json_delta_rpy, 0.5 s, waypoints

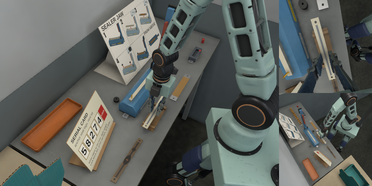R 277 -197 61, 0 -1 -100, -92 40 0, 21. Base. Camera 359 462 841, -1 -69 -72, -99 -7 8

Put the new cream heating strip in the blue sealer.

{"arm": {"position": {"x": 37.1, "y": -61.6, "z": 72.5}, "rotation": {"roll": 0.1, "pitch": 0.0, "yaw": 0.0}, "grip": 0.08}, "base": {"forward": -0.1, "left": 0.2, "turn_left": 0.0}}
